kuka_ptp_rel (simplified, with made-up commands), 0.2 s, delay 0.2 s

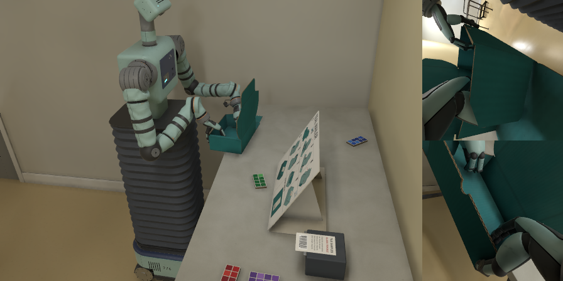R joints 6 13 -52 127 28 -123 81, 281 -51 38, -6 -11 -99, 98 18 -8, 38, tips 13 14 104, 18 62 105, 4 68 105. L joints 4 27 -19 113 72 -74 -57, 389 145 18, 51 -3 -86, 3 100 -1, 0, tips 10 -34 103, 20 -44 104, 4 -45 104. Torso joints 346. Base. Camera 687 -1552 922, -24 84 -49, 97 23 -7

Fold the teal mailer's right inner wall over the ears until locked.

R: PTP_REL {A1 -1.57, A2 -2.67, A3 0.16, A4 -1.28, A5 -3.67, A6 -2.54, A7 3.11}
R: GRIP(39.7)
R: SET_thumb({thumb_x -0.9, thumb_y -2.5, thumb_z 0.1})
R: SET_index({index_x 0.0, index_y 1.5, index_z 0.0})
L: PTP_REL {A1 0.02, A2 -0.03, A3 -0.03, A4 0.01, A5 -0.07, A6 -0.03, A7 0.07}
